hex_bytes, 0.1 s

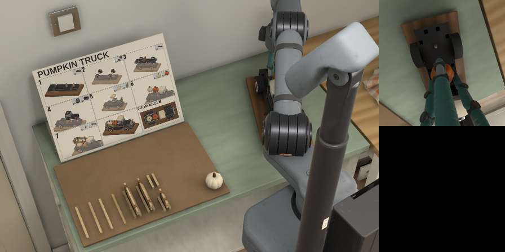R 254 1399 1507, 1 100 0, 81 0 59, 48. Base. Camera 1519, -2 73 68, 100 2 0

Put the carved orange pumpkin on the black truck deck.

8047FF821800800800B9B800800800
